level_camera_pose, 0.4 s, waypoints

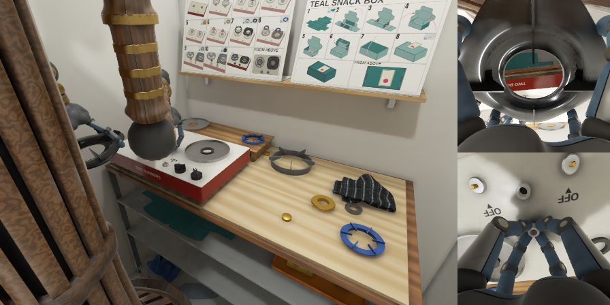R -262 442 891, 0 100 0, -2 0 100, 15, tips 0 -18 179, 18 0 178, 0 17 179, -18 0 179. L -514 380 737, 12 98 13, -99 12 -5, 195, tips 0 126 167, 127 0 167, 0 -127 168, -127 0 167. Base. Camera 1362, -1 47 88, 100 1 0
R434611473500600500498500600015t500500500i500500500m500500500r500500500 L371595434512598513401512495195t500500500i500500500m500500500r500500500 B500500500

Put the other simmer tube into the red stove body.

R435611473500600500498500600001t500508496i489501494m500487493r511499494 Lt496458511i434500513m500566513r563499513
